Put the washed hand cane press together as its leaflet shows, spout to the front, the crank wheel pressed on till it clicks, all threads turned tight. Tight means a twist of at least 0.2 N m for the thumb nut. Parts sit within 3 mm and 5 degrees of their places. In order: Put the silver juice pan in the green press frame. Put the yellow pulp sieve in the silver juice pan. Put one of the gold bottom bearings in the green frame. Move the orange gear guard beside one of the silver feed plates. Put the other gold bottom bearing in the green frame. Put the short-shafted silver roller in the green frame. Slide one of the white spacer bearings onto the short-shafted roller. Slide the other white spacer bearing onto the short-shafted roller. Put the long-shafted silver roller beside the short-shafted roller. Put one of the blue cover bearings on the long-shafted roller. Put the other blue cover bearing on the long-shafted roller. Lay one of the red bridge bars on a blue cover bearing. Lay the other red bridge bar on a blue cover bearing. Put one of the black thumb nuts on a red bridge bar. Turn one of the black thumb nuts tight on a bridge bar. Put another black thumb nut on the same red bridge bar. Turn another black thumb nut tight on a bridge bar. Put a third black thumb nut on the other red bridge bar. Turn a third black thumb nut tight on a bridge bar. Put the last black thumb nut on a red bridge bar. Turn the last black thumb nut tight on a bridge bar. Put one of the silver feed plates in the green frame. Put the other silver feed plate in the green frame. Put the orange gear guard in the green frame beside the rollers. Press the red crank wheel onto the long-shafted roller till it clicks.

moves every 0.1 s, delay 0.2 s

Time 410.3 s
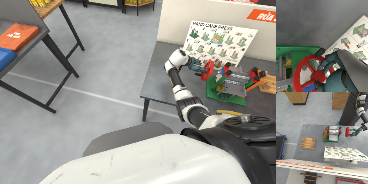C561 R607646370596505472514578561025t516527624i523568625m506568625r490543556l478542551e556619293

R504498498500500500500
R498498499
Rt502531488
R499497499
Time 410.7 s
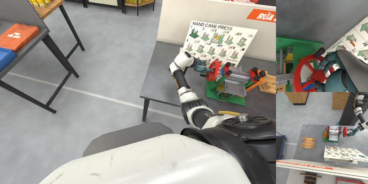C561 R614645368596502474514579560025t516527623i524568625m506568625r490543556l478542551e560619292

R501497498
R502496497t501530488
R504496496
R505497497t501529489i497483494m500485494
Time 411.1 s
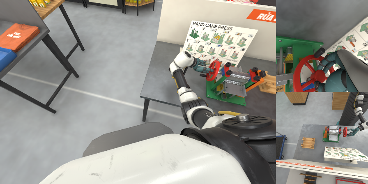C561 R614645368596502474514579560025t516527624i524568625m506568625r490543556l478542551e561619291

R507498497
R508498496
R508497496
R508497497
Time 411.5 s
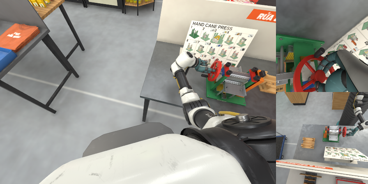C561 R616645367596503473514579560025t515527624i524567625m506568625r490543556l478542551e562619291

R508497497
R507497496t503530489
R506497496
R506497497
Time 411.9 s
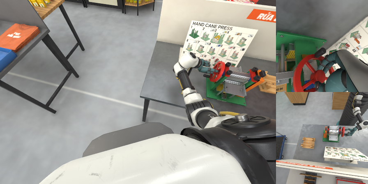C561 R620645366596503473514579560025t515527624i524567625m506568625r490543556l478542551e565619290

R505496497500500499500
R505496497
Rt502531488i498481494m500483493
Rt502532487
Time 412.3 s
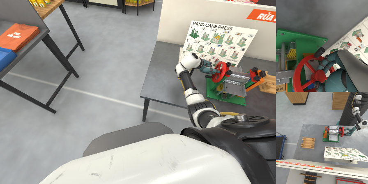C561 R622645366596503474514579560025t516528624i524568625m506568625r490543556l478542551e567619289

R501496499i497480494
R496496500
R493496500
R491496501t501531488
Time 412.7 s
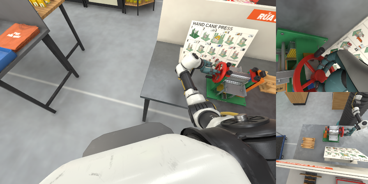C561 R623645365596502474514579560025t516528624i525568625m506568625r490543556l478542551e567619288

hold
R494496500t500529489i497481494m500484493
hold
Rt500527490i497482494
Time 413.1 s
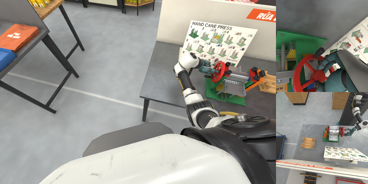C561 R620645366596502474515579559025t516528624i524568625m506568625r490543556l478542551e565619289

Rt500526490m499485493
R499497498t500526491m499485494
R503497497t499520494i498487496m500488496
R503497498t500507498i500496499m500496499
Rt500499500i500501500m501501500
Rt500497500i500503500m500503500
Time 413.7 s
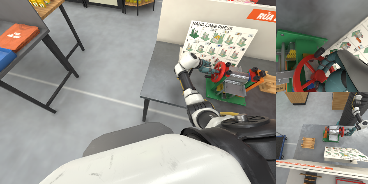C561 R621645366596502474515579560026t516528624i524568625m506569625r490543556l478542551e566619289

Rt500495500i499505500m500505500
Rt499488500i499510500m500510500r500498503l500499504
Rt499491500i499510500m500511500l500499503
Ri499510500m500510500r500498507l501498506
